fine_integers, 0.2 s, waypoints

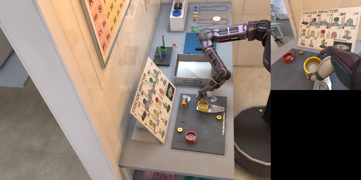R 512 -4 837, 36 57 -74, 84 -54 0, 34, tips 12 7 105, 13 71 105, 5 36 54, -8 33 49, -18 33 44. Base. Camera 1004 934 2142, -10 -68 -73, -94 30 -15
51218,-411,83704,-23215,-12711,-8888,3421,1243,671,10465,1338,7060,10544,540,3644,5444,-843,3341,4882,-1786,3298,4444,0,0,0

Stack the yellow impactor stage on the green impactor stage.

51228,-6144,85054,-23360,-12547,-8916,1924,1355,2591,10258,1418,5287,10325,537,3642,5452,-789,3456,4768,-1754,3341,4369,-1,3,-1
